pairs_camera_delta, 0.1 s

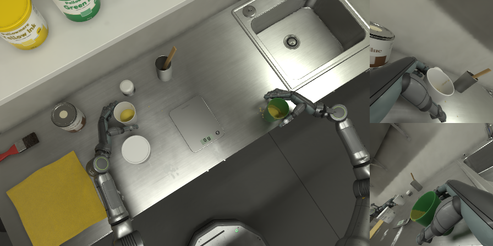R 384 -56 1240, -90 41 17, -37 -90 21, 114, tips 18 -13 147, 25 124 148, 4 125 149, -15 125 145, -33 121 123. L -256 -32 1234, 67 -49 55, 67 73 -17, 114, tips 18 13 147, 25 -124 148, 5 -125 149, -15 -125 145, -33 -119 124. Camera 1267, 0 -23 -97

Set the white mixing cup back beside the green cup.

R: position x=+0 y=+0 z=+0 thumb thumb_x=+0 thumb_y=-1 thumb_z=+0 index index_x=+0 index_y=+0 index_z=+0 middle middle_x=+0 middle_y=+0 middle_z=+0 ring ring_x=+0 ring_y=+0 ring_z=+0 little little_x=+0 little_y=+2 little_z=-1 | L: position x=+0 y=+0 z=+0 grip=-1 thumb thumb_x=+0 thumb_y=+0 thumb_z=+0 index index_x=+0 index_y=+0 index_z=+0 middle middle_x=+0 middle_y=+0 middle_z=+0 ring ring_x=+0 ring_y=+0 ring_z=+0 little little_x=-1 little_y=-4 little_z=-2
